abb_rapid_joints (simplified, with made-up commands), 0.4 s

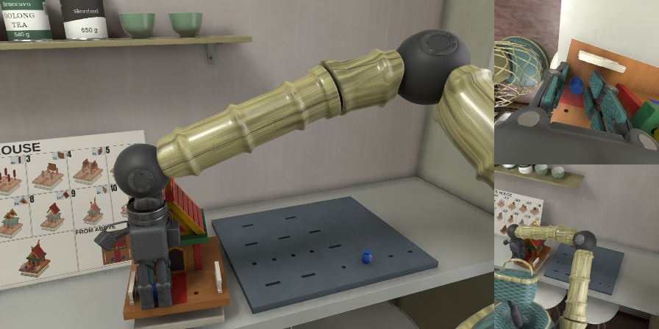R joints 127 -5 72 95 -53 -69 1, 544 318 89, 0 1 -100, 100 -7 0, 36. Torso joints 533. Camera -17 289 535, 90 -23 -36, -25 -97 -2
MoveAbsJ [126.6,-5.1,72.1,94.5,-52.6,-69.3,0.7], v10, fine, tool0;
g_MoveTo 36.2;
Set_torso [533.5];

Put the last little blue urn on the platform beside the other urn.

MoveAbsJ [127.0,-5.0,72.3,94.3,-52.2,-69.7,0.5], v20, fine, tool0;
